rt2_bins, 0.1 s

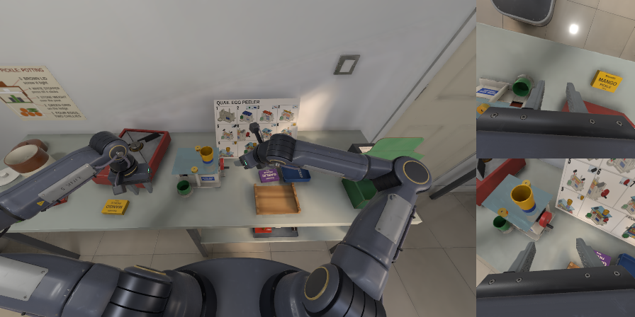R 498 -26 1026, 51 39 -77, 61 -80 0, 71. L 384 341 983, -1 0 -100, -16 99 0, 37. Base. Camera 50 1 1559, 64 0 -77, 0 -100 0

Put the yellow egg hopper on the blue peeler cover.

1 128 128 128 128 128 128 90 128 128 128 128 128 128 169 128 128 128
